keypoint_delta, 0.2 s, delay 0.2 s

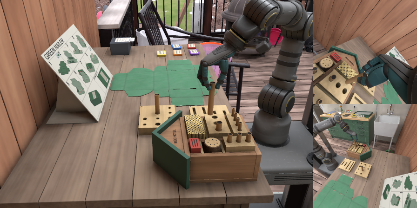R 140 336 695, -1 100 0, -100 -1 -1, 11, tips 13 26 105, 18 49 106, 3 50 105. Base. Camera 1400, -2 49 87, 100 3 0

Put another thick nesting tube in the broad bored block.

R518511487496500500505501500t500502499i500498500m500499500
